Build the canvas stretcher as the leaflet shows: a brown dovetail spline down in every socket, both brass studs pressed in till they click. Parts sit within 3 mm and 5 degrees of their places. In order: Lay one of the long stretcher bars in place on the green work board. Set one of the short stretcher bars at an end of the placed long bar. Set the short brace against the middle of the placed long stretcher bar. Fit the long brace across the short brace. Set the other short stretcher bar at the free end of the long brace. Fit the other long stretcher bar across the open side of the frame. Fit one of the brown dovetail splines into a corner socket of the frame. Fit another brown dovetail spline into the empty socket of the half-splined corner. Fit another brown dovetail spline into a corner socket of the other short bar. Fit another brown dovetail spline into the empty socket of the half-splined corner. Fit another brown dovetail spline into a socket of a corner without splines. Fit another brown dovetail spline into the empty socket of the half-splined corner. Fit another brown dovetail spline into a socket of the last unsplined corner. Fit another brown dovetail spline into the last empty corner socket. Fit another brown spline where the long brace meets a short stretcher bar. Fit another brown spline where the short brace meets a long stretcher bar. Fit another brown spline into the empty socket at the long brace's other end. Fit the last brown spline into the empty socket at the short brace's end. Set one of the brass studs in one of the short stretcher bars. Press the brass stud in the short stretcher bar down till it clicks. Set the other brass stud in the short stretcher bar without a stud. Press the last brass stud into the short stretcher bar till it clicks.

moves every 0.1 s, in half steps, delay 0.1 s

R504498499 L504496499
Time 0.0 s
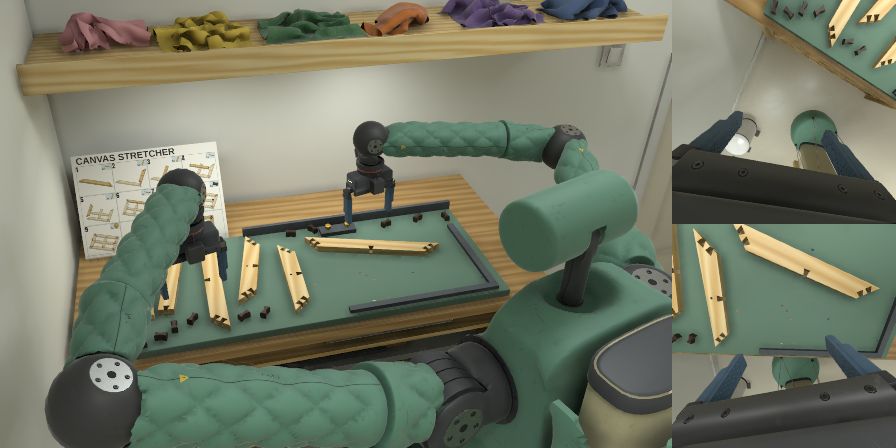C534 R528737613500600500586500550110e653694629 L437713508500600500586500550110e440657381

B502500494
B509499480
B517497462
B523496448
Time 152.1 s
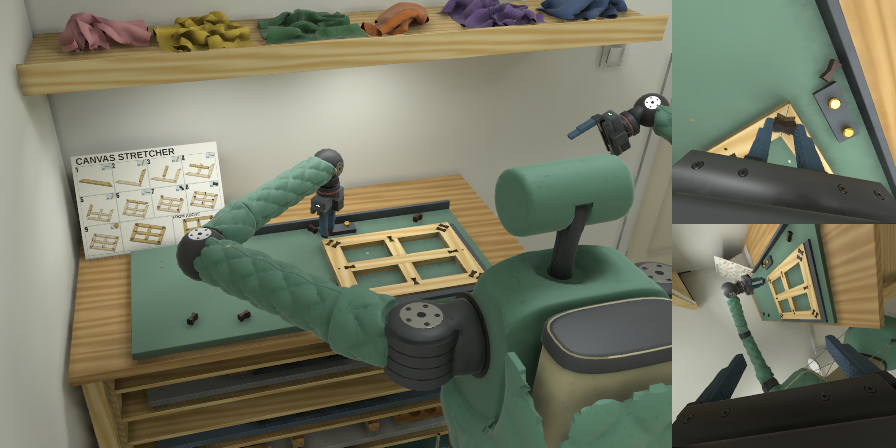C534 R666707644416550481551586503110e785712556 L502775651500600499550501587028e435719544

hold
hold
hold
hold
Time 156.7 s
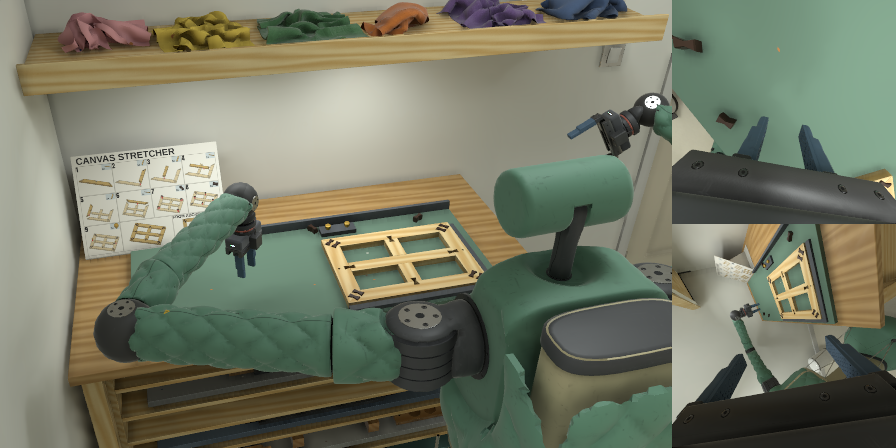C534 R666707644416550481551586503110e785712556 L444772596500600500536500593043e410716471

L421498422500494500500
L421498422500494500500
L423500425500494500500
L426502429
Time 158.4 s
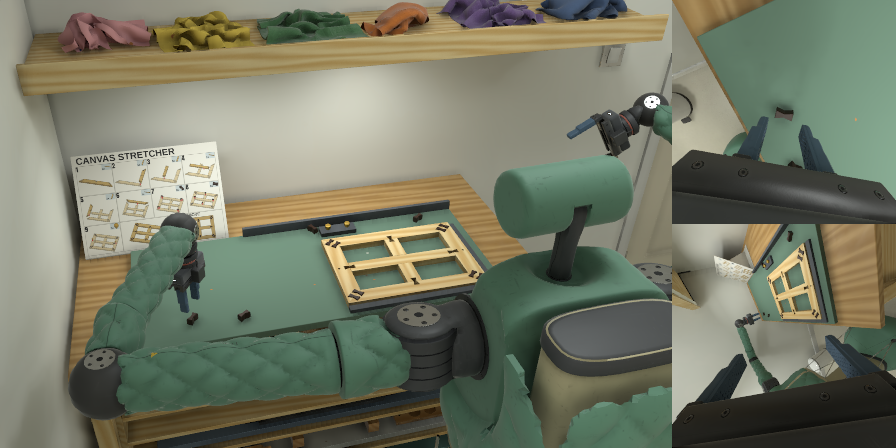C534 R666707644416550481551586503110e785712556 L417775569500600499531500595043e412714443

L500518498500498502500
L500538498
L502548498
L502544498
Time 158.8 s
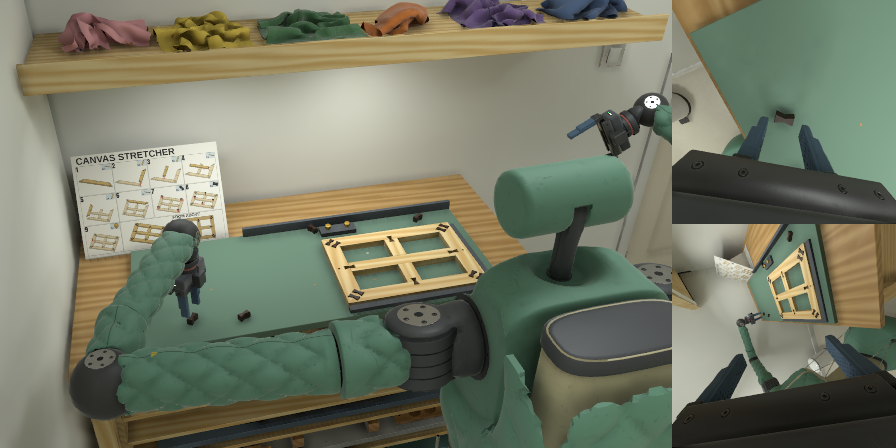C534 R666707644416550481551586503110e785712556 L417781569500600499530501596043e412714443

L500524498502500500500
L502508498
hold
L502496500500500500474
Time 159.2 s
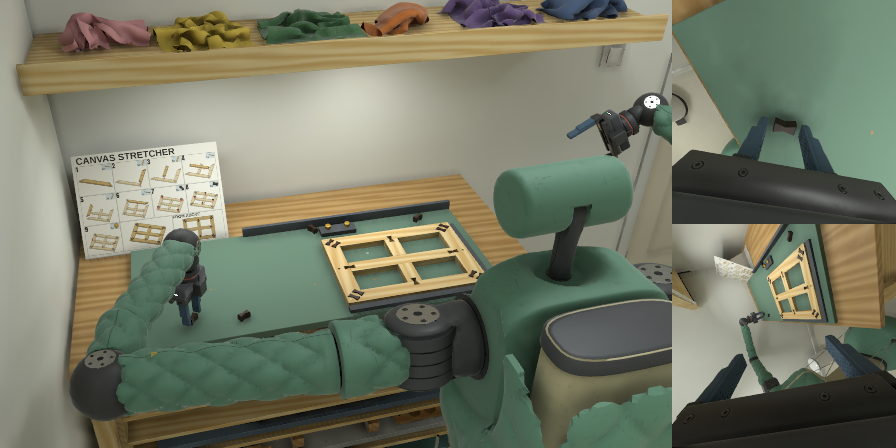C534 R666707644416550481551586503110e785712556 L417786569500600500530500596043e412715443

hold
hold
hold
L502492498
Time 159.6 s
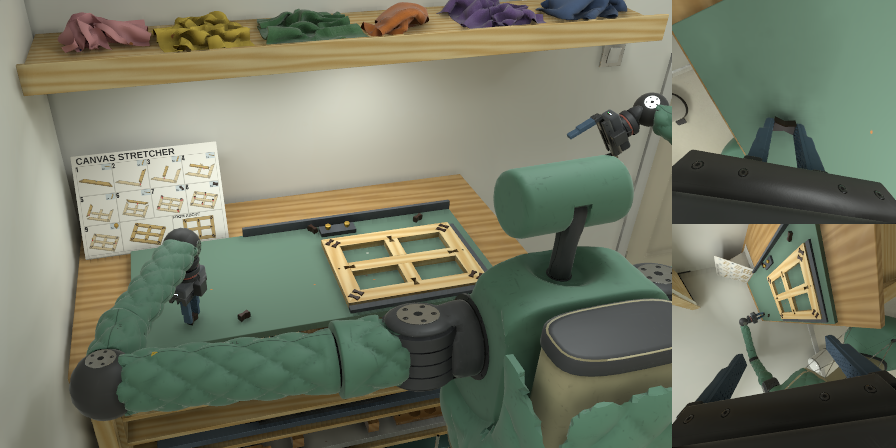C534 R666707644416550481551586503110e785712556 L417786569500600500530500596028e412715443

L502470498
L504446501
L530436514500506500500
L558444528500512500500
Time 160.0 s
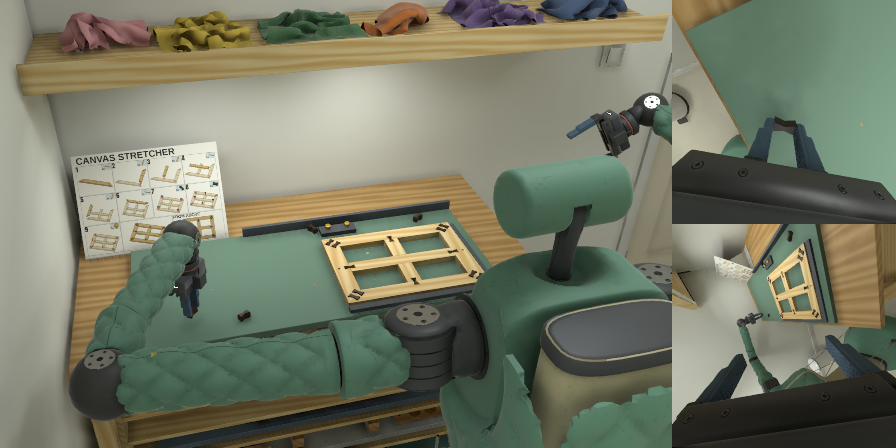C534 R666707644416550481551586503110e785712556 L417779569500600500530500595028e412714443

Re496502511 L581462541500520500500e491498561
L591480547500526500500e489500570
L597492550500530500500e492502580
Re497502507 L597496550500532500500
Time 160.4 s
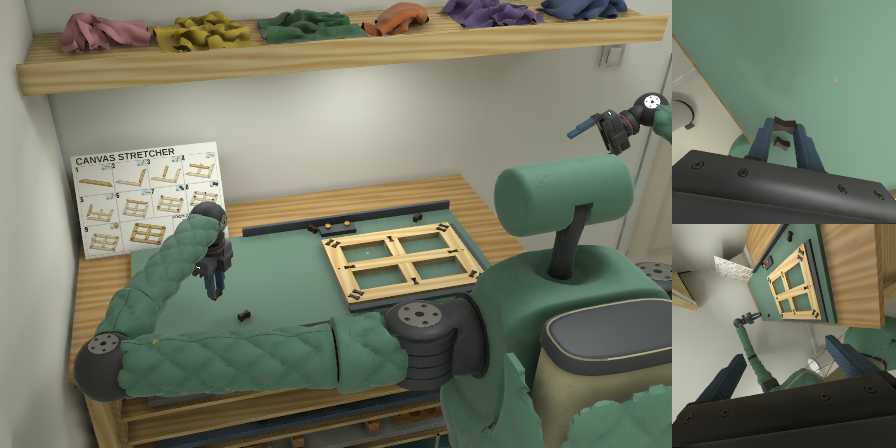C534 R666707644416550481551586503110e784713556 L437773580500600500547500588028e410714456

L595496548500530498500
L597498548500530498500
L595500546500530500500
L593498547500530500500
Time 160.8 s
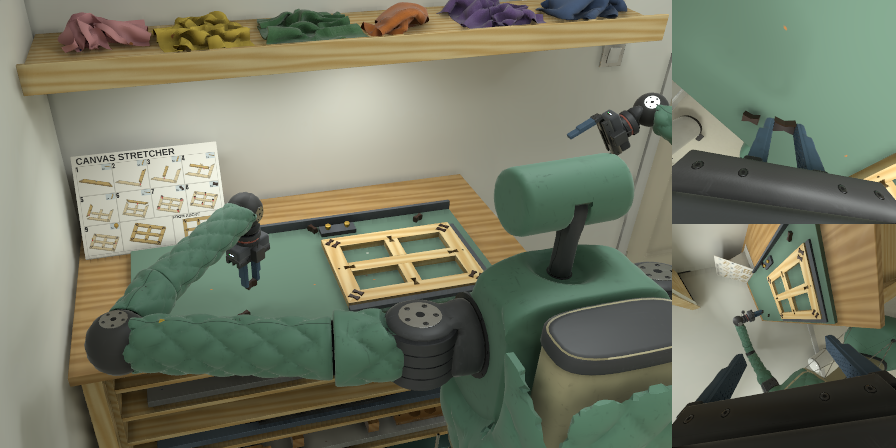C534 R666707644416550481551586503110e785712556 L455772589500600500564500577028e410715469

L595498548502530500500
L595496548502530500500
L595496548500530500500e517508603
L593498547500530498500e521502602
